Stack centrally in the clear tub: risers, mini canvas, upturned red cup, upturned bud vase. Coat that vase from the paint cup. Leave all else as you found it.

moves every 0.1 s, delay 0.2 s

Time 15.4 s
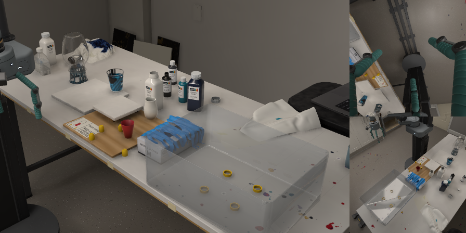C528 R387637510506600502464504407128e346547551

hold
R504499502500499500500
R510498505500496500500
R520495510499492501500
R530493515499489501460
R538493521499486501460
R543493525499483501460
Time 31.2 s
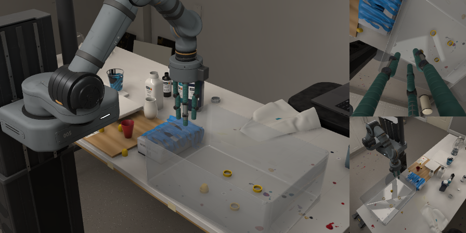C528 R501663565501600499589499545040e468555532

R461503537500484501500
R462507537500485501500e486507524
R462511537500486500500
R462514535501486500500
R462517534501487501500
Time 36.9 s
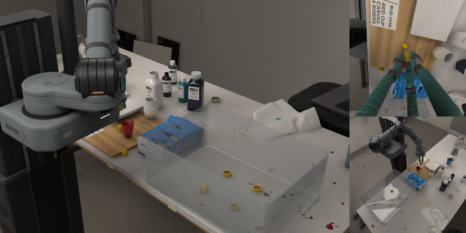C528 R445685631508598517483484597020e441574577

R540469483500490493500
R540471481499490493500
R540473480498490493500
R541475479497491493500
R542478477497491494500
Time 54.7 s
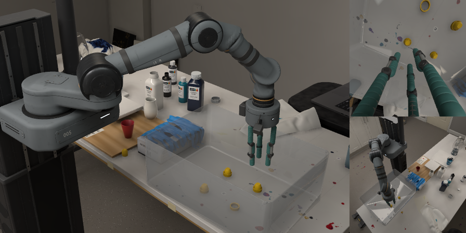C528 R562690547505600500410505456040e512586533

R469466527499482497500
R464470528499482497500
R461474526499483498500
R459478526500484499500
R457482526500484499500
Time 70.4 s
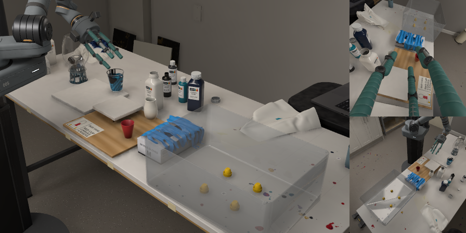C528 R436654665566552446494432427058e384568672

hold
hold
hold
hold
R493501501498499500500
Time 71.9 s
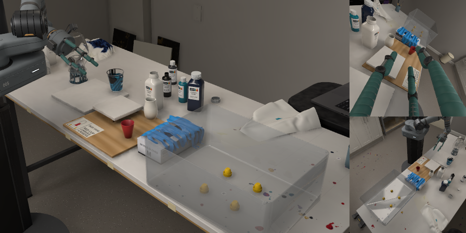C528 R408667681574534442507410457058e360588696

R500548519488496503500
R510550512490496503500
R518549506491497502500
R522544501493497502500
R522538498495498502500
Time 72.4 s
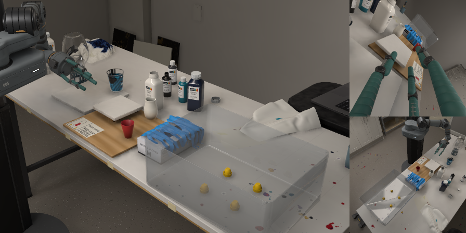C528 R406692691576522440512403480058e353621708

R517528498497498502500
R512518498498498501500
R507509501
R503504501
hold
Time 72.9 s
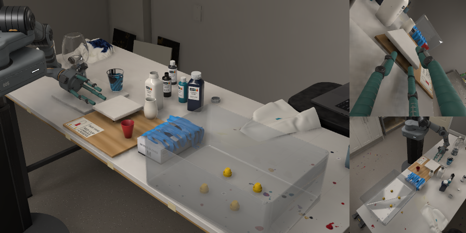C528 R415707690577518439514402489058e357643705

hold
R505502498
R509505496500501501500
R512506494
R511505494
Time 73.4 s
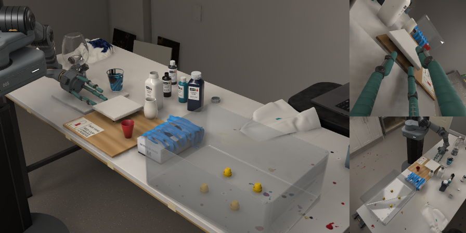C528 R416708689578519440515402489058e358644704

R510504494
R508502494
R508501494
R508501494
R507501494
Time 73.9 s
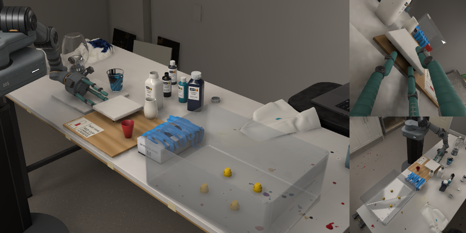C528 R421710686577519439515402489058e362645703

R506501494500501500500
hold
R503500498
R501500499
R500500500500500500460
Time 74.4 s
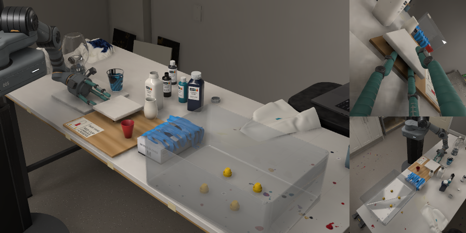C528 R424710684577519439515402488058e365645702

R500500500500500500460
R500500500500500500460
R500500500500500500461
hold
hold
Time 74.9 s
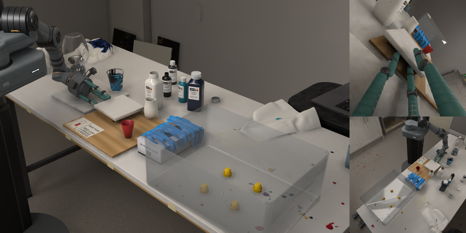C528 R425710684577519439515402488039e366644702

hold
hold
hold
hold
hold
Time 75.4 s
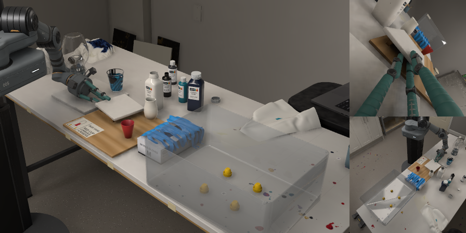C528 R425710684577518439514402488023e365645702

hold
R500494500
R499486501
R497479505504500502500
R494474510508499501490e499459506
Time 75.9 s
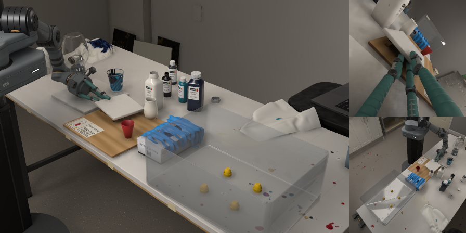C528 R425708684577518439514402488020e365644702

R488465514512499499500
R484459516514499499500
R482455516514498501500
R482453513511498502500
R482451510509498503500
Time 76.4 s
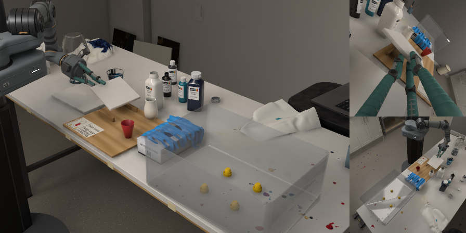C528 R419691690579531447516406469019e363619705

R482451509508498504500
R482451507507498504500
R482451506506498505500
R482450504504498507500
R482452502503498510500
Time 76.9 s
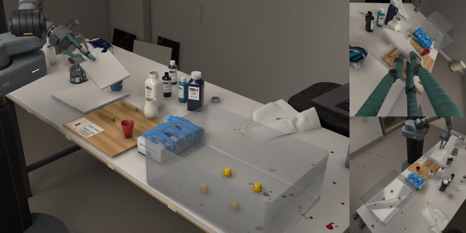C528 R410667695579545457525414455019e358585697

R483459499500498512500
R484467496498498512500
R489479497497499510500
R493489498498500507500
R497496499498500503500
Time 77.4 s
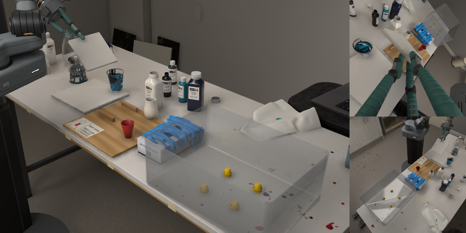C528 R400643695568563464546424453019e359559680

hold
R500500500
hold
hold
B503499500
B508498500
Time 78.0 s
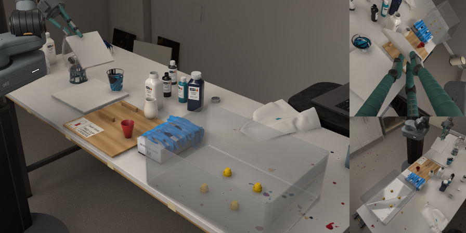C528 R399641694565566462549425455019e360556678

B513497499
B519495499
B524493499
B529491499
B534490499
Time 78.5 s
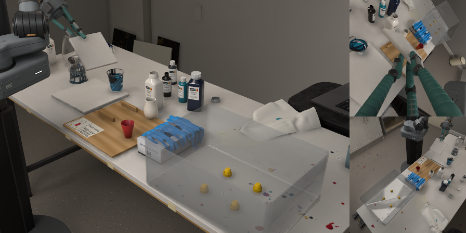C528 R404641690565565462549425455019e364556674

B539489499
B544488498
B548487498
B552486498
B555485498
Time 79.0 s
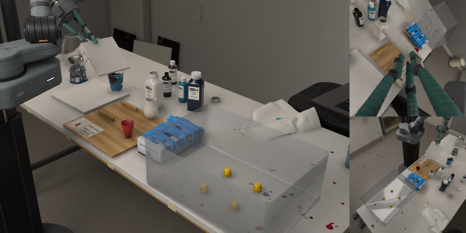C528 R419641674565565462549425455019e378556660

B559484497
B562483497
B564482498
B566482498
B569482497
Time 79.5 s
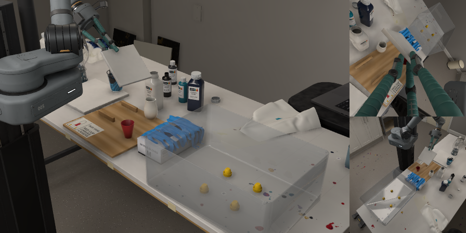C528 R442641649565566461548425454019e400556636

B571482497
B572481497
B572481497
B572482497
B572482497
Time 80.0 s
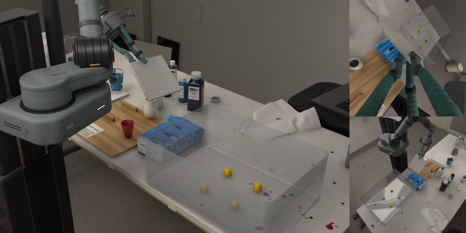C528 R469641620564566460548425454019e427556608

B572482497
B571482498
B569482498
B567483497
B565485497
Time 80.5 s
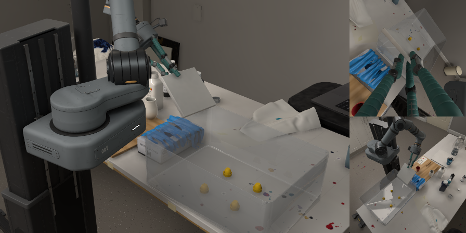C528 R497641590564566460547425453019e455556578

B562486498
B559486498
B556486498
B552487498
B548489498
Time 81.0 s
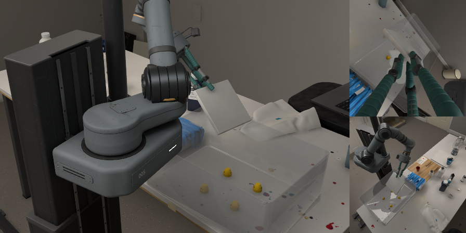C528 R522641564563566459547425453019e480556552

B544490498
B540491498
B535492499
B529493499
B524495499
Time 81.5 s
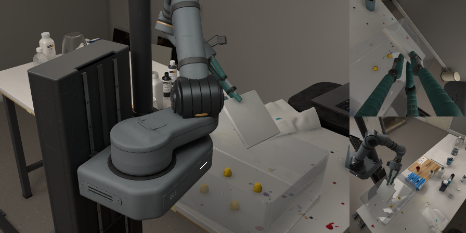C528 R540641545563566459547425452019e498556533

B519496499
B513496499
B508498500
hold
hold
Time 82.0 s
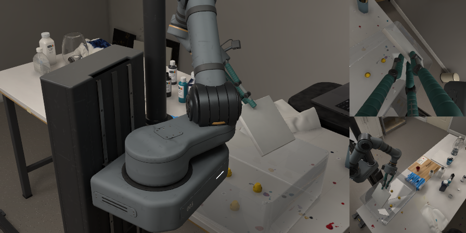C528 R547641537563566459546425452019e507556523

hold
hold
hold
hold
hold
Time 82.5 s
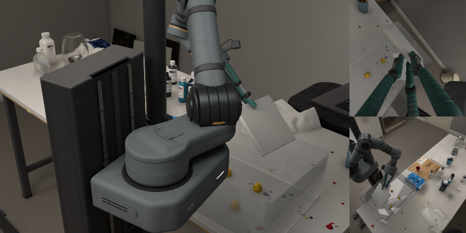C528 R547641537563566459546425452019e508556523

hold
R498499499502500501500
R496501499504500503500
R492512499506500505500
R487525501508499507500
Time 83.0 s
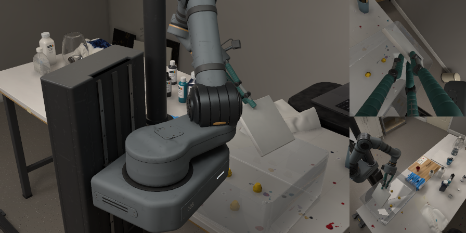C528 R547641537562567460547427451019e508556522

R484537502508499507500
R482543504508499507500
R481545506508499507500
R480543508509499508500
R480536510509498508500
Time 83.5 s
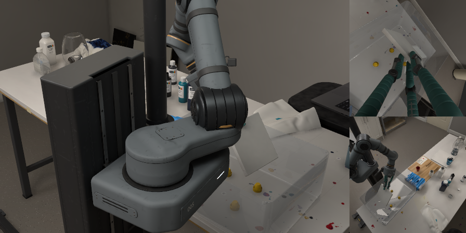C528 R539659538555578471555440443019e507558520

R480527513509498507500
R484513513507498506500
R489502510505499505500
R495498506
hold
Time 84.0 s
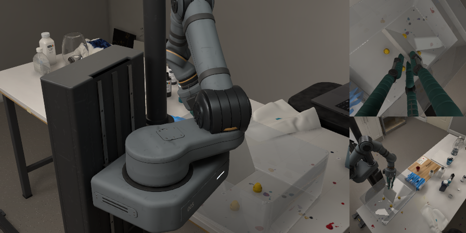C528 R530673544547587484563454437019e505563521

hold
hold
R503502496
R507504492501499500500
R512507488
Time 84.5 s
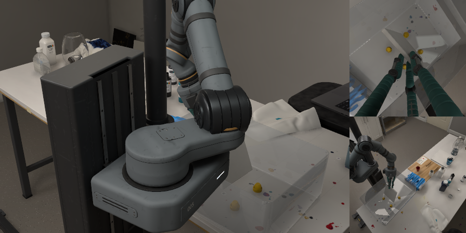C528 R529673545545588487564458436019e505562520

R514508486
R513508488500500499500
R510508491
R506507493
R504506496
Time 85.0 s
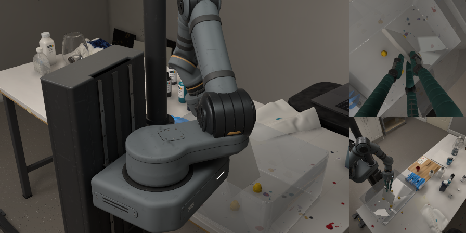C528 R535677539546588488565458436019e508562518

R502506498
R501506499500500500523
hold
R500501500
hold
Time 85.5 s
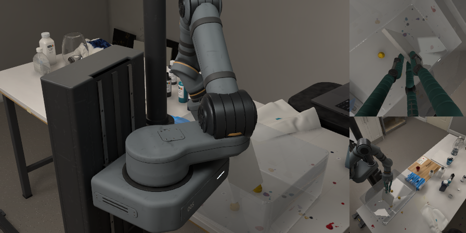C528 R537680537546588488564458436021e509565518

hold
hold
hold
R501500501499500501500
R502500502497502503500
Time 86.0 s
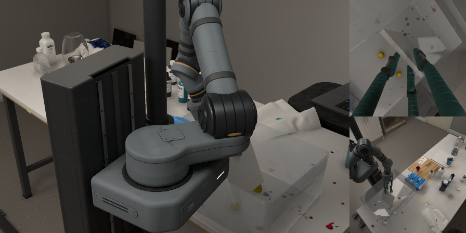C528 R537680537546588488564458436042e509565518

R503500504495503505500
R504501505494504506500
R505501505493505507500
R505501505493505507538
R504501504495504505500
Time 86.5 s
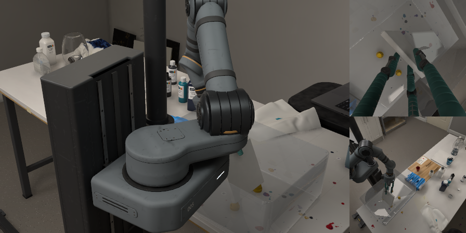C528 R538680539538590479565458436042e513565522

R502501503496503503500
R501500501498501502500
hold
hold
hold
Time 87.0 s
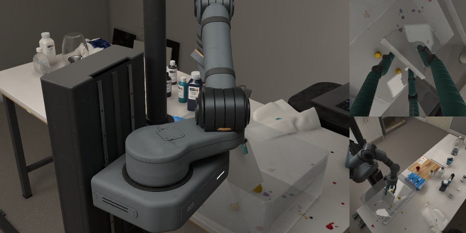C528 R540681541530591470564458436072e518568527

R496505503500500499500
R492510507499500498500
R488515512498500498500
R486519514498500498500
R485522514498500498500
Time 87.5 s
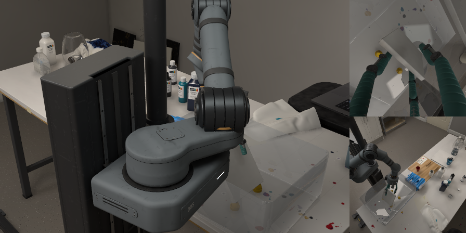C528 R538683542531590469564456437080e517570529

R486523513498500498500
R488523512499500498500
R490524510499500498500
R493523507499500498500
R495521505499500498500
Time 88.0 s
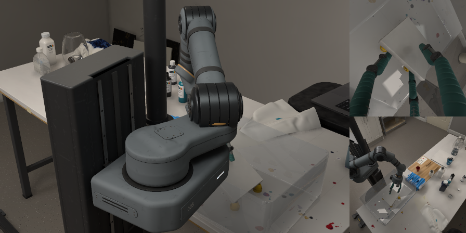C528 R530695550534587465562451438080e509583541

R497518503
R498516502500499500500
R499514501
R499513500
R499511500
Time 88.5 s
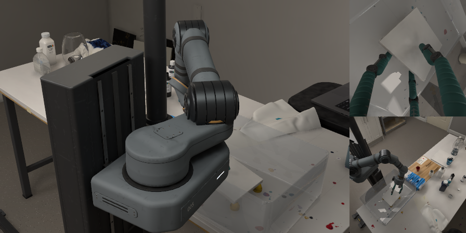C528 R528706552537586463561448440080e506594546

R499509501
R500508501
R500507500
R500505500
hold
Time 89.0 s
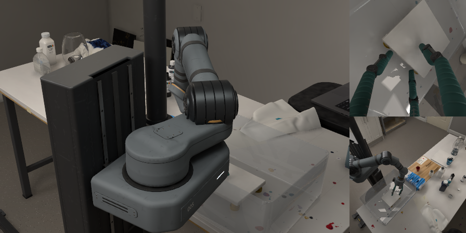C528 R528711552536586464561449440080e505599548

hold
hold
R497495503
R494489506
R492482508
R492476505499500499496
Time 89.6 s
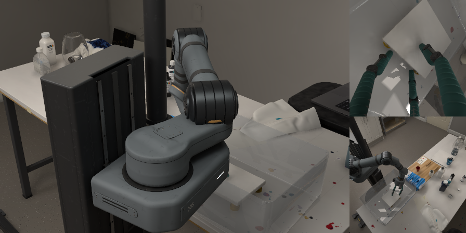C528 R528711553536586464561449440080e505599548

R493471494498501497500
R495466482497501495500
R499459477496501494500
R504454478495501493500
R507451481495501493500
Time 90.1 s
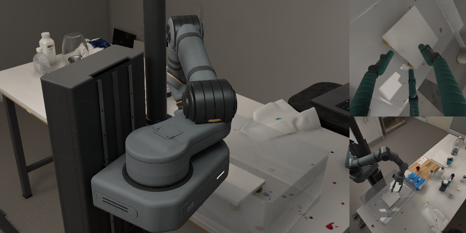C528 R524698551539584462559446440076e501589546

R510450484495501494500
R514450486495501494500
R518452488495501494500
R522460490494501493500
R525469491494501493500
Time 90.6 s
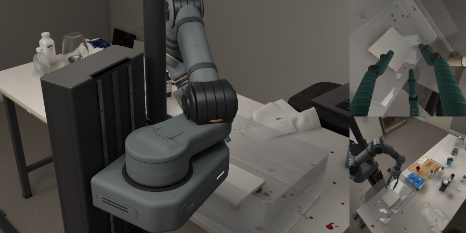C528 R528672541547577456552436443076e501571537

R524483494
R519494496
R511499498499500498500
hold
hold
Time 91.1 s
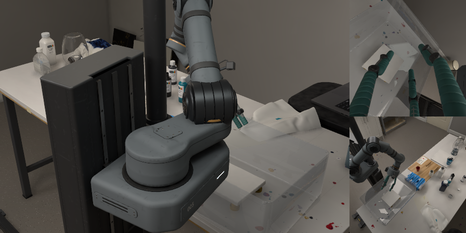C528 R539658537552570451546429447076e506565533

hold
hold
B497501500
B491502499
B484503499
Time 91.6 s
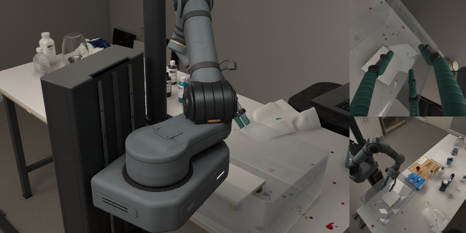C528 R540658537553569450545428447076e506565534

B477505498
B471507498
B465508497
B460508497
B455510497
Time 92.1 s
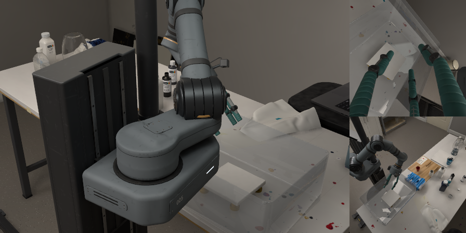C528 R534658543553569450545428447076e500565541

B450511496
B445511496
B441512495
B437513495
R500500500 B434514495
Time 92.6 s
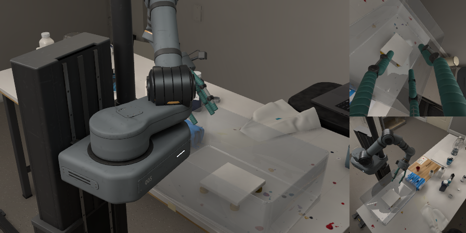C528 R517658561552569450544428447076e483565559

B432514495
B430513495
B429513495
B428514494
B428513494
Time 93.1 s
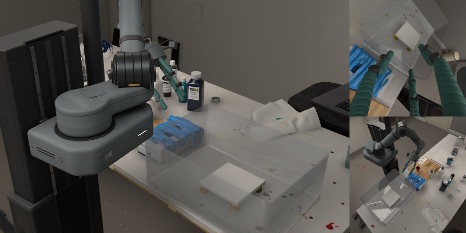C528 R494658587551569448543428446076e459565585

B428512495
B429513495
B431512495
B433511495
B436510495
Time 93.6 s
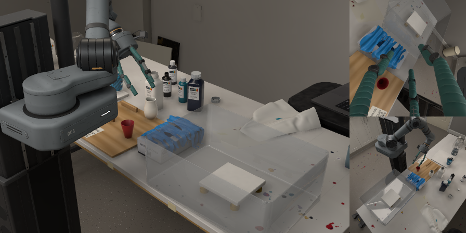C528 R468658614550569447542428445076e434565613

B439509495
B443509495
B448508496
B453507497
B458506497
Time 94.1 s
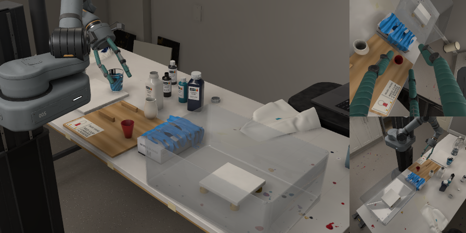C528 R445658638549569446541428444076e412565637

B463505497
B469504497
B476503498
B482503499
B489502499
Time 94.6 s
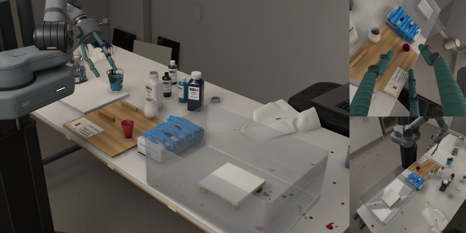C528 R431658653548569446540428444076e397565653

B495500500
hold
hold
hold
hold
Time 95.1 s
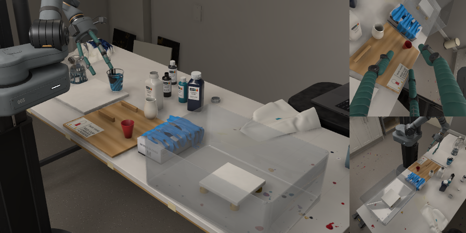C528 R428658657548569446540428444076e394565657

hold
hold
hold
hold
R497504496499500499500
